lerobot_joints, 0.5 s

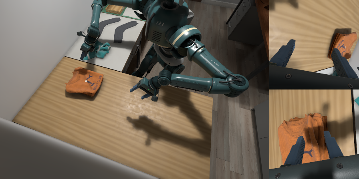R joints 95 38 -103 101 -122 68 -65, 577 -164 952, 56 -5 -83, -57 -74 -35, 41. L joints 70 97 -77 140 -106 49 98, 377 293 975, 54 -27 -80, 59 -56 59, 77. Torso joints 387. Base. Camera 569 614 1673, -24 -44 -87, -89 45 1
{"right_j1.pos": 94.9, "right_j2.pos": 38.2, "right_j3.pos": -103.3, "right_j4.pos": 100.9, "right_j5.pos": -122.1, "right_j6.pos": 68.2, "right_j7.pos": -65.4, "right_grip.pos": 37, "left_j1.pos": 70.2, "left_j2.pos": 97.1, "left_j3.pos": -76.7, "left_j4.pos": 139.7, "left_j5.pos": -106.1, "left_j6.pos": 48.7, "left_j7.pos": 98.3, "left_grip.pos": 70, "t1.pos": 386.9, "forward.pos": 0.0, "left.pos": 0.0, "turn_left.pos": 0.0}

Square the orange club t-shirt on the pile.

{"right_j1.pos": 94.9, "right_j2.pos": 38.1, "right_j3.pos": -103.3, "right_j4.pos": 100.9, "right_j5.pos": -122.1, "right_j6.pos": 68.2, "right_j7.pos": -65.4, "right_grip.pos": 37, "left_j1.pos": 71.9, "left_j2.pos": 108.9, "left_j3.pos": -73.8, "left_j4.pos": 143.1, "left_j5.pos": -92.4, "left_j6.pos": 49.5, "left_j7.pos": 86.4, "left_grip.pos": 73, "t1.pos": 386.8, "forward.pos": 0.0, "left.pos": 0.0, "turn_left.pos": 0.0}
